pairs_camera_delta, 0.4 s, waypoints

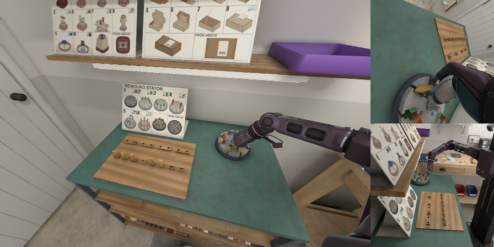R 264 113 598, 22 47 86, -95 30 9, 6, tips 13 25 104, 13 51 105, 6 37 56, -9 35 50, -18 34 45. Base. Head -7 39. Camera 1420, 0 -77 -63

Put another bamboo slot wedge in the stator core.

position x=+2 y=+1 z=+2 rotation rx=-0.9 ry=-3.7 rz=+4.5 grip=-6 thumb thumb_x=+1 thumb_y=+5 thumb_z=-1 index index_x=+1 index_y=-5 index_z=-1 middle middle_x=+0 middle_y=+1 middle_z=-1 ring ring_x=+0 ring_y=+0 ring_z=+0 little little_x=+0 little_y=+0 little_z=+0 | base forward=+0 left=+0 turn_left=+0.0 | head pan=+0.2 tilt=+0.1
